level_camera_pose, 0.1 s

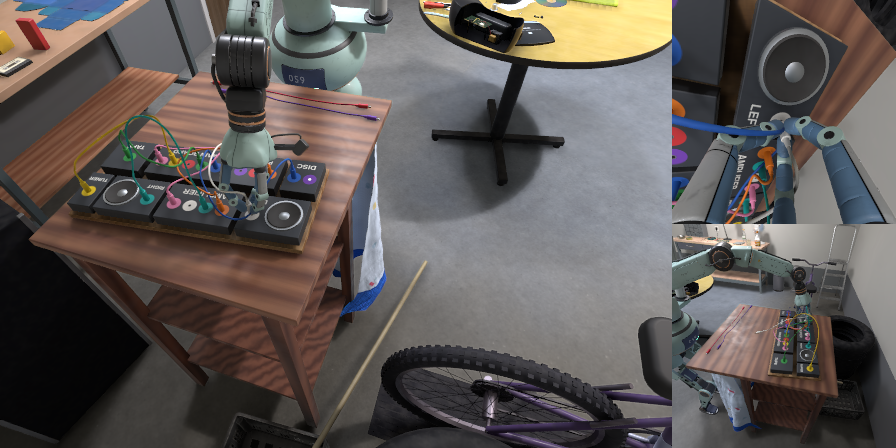R -184 542 497, -12 95 -30, -37 -33 -87, 5, tips 0 -9 145, 8 3 147, -12 8 146. Base. Camera 1478, -4 77 63, 100 5 0
R454636374488595470463467413005t500500500i500500500m500500500 B500500500

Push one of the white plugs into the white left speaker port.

R454637374488595470463468413008t500515491i476488483m521487486
